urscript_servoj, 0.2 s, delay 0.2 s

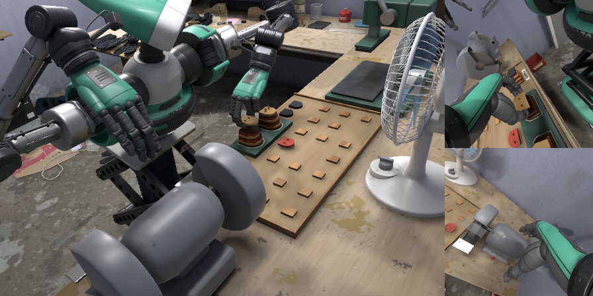R joints 144 78 -77 109 -84 105 -149, 420 -347 290, -1 0 -100, 100 0 -1, 96, tips 15 -12 123, 21 106 124, 4 106 125, -13 107 122, -28 104 102. L joints 126 60 -92 128 124 -61 -24, 362 55 101, 0 -2 -100, 1 100 -2, 37, tips 15 -18 125, 23 -70 125, 6 -70 126, -10 -42 56, -22 -41 51. Torso joints 155. Base. Camera 919 -663 637, -56 61 -57, 78 62 -11
servoj([2.5146, 1.3665, -1.3435, 1.8979, -1.4649, 1.8368, -2.5958]) # right
rq_move(0) # right
set_thumb([0.015, -0.012, 0.123]) # right
set_index([0.021, 0.106, 0.124]) # right
set_middle([0.004, 0.106, 0.125]) # right
set_ring([-0.013, 0.107, 0.122]) # right
set_little([-0.028, 0.104, 0.102]) # right
servoj([2.1989, 1.0400, -1.5999, 2.2402, 2.1644, -1.0696, -0.4103]) # left
rq_move(157) # left
set_thumb([0.015, -0.018, 0.125]) # left
set_index([0.023, -0.070, 0.125]) # left
set_middle([0.006, -0.070, 0.126]) # left
set_ring([-0.010, -0.042, 0.056]) # left
set_little([-0.022, -0.041, 0.051]) # left
set_torso([0.155])
set_base([0.000, 0.000, 0.0000])

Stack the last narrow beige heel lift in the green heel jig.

servoj([2.1649, 1.0481, -1.6187, 2.2590, 2.1247, -1.0412, -0.4161]) # left
rq_move(196) # left
set_thumb([0.015, -0.034, 0.122]) # left
set_index([0.023, -0.063, 0.123]) # left
set_middle([0.006, -0.061, 0.123]) # left
set_ring([-0.010, -0.043, 0.056]) # left
set_little([-0.021, -0.041, 0.051]) # left
set_base([0.000, 0.000, 0.0001])
